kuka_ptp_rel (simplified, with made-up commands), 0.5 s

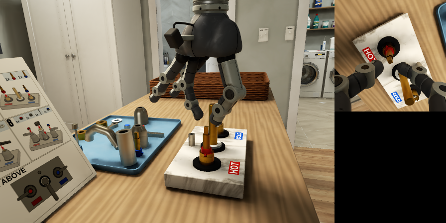R joints 20 11 41 131 -26 45 42, 450 116 988, 4 -2 -100, 92 -39 4, 21, tips 0 -23 176, 30 124 158, 0 21 178, -30 124 157. Torso joints 778. Base. Camera 327 537 1117, 43 -86 -28, -90 -43 -5

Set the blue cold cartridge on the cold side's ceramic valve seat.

PTP_REL {A1 -0.29, A2 7.14, A3 -3.10, A4 -11.24, A5 -5.02, A6 7.02, A7 -5.84}
GRIP(26.9)
SET_thumb({thumb_x 0.0, thumb_y -2.8, thumb_z 0.1})
SET_middle({middle_x 0.0, middle_y 2.9, middle_z 0.0})
